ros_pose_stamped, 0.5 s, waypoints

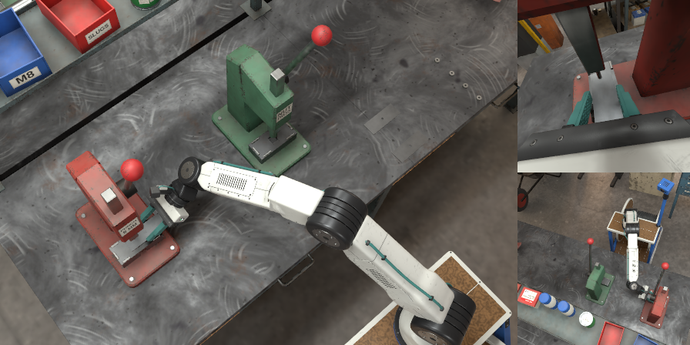R 921 411 87, 3 84 -54, 100 -3 0, 44. Camera 336 521 1694, 30 -26 -92, -64 -77 1
pose: {position: {x: 0.9205, y: 0.4108, z: 0.0874}, orientation: {x: -0.632, y: -0.610, z: -0.344, w: 0.333}}
gripper: {position: 0.0444}

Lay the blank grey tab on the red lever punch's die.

pose: {position: {x: 0.9199, y: 0.4446, z: 0.0800}, orientation: {x: -0.631, y: -0.609, z: -0.346, w: 0.334}}
gripper: {position: 0.0346}
